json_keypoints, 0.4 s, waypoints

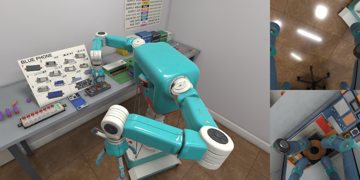R 376 -223 55, 0 0 -100, 46 -89 0, 30, tips 0 -20 123, 22 0 123, 0 23 123, -25 0 122. L 423 413 155, 0 0 -100, 0 -100 0, 126, tips 0 73 123, 73 0 123, 0 -73 123, -73 0 123. Base. Camera 500 718 729, -31 -72 -62, -93 36 6
{"right": {"points": [375.8, -222.9, 175.1, 364.3, -201.1, 55.1, 387.1, -245.0, 55.2], "thumb": [0.0, -20.2, 123.2], "index": [21.8, 0.0, 123.0], "middle": [0.0, 22.8, 123.0], "ring": [-24.6, 0.0, 122.3]}, "left": {"points": [423.2, 413.5, 275.3, 423.0, 340.4, 155.3, 423.0, 486.5, 155.3], "thumb": [0.0, 72.7, 123.1], "index": [72.8, 0.0, 123.1], "middle": [0.0, -72.8, 123.1], "ring": [-72.8, 0.0, 123.1]}, "base": [0.0, 0.0, 0.000]}

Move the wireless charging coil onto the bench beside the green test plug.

{"right": {"points": [344.5, -266.7, 196.9, 336.1, -251.7, 76.9, 354.3, -281.2, 77.0], "thumb": [0.0, -15.9, 121.6], "index": [17.0, 0.0, 121.3], "middle": [0.0, 16.3, 120.8], "ring": [-20.2, 0.0, 120.9]}, "left": {"points": [423.2, 413.4, 275.2, 423.1, 340.3, 155.3, 423.2, 486.4, 155.2]}, "base": [0.2, 0.0, 0.000]}
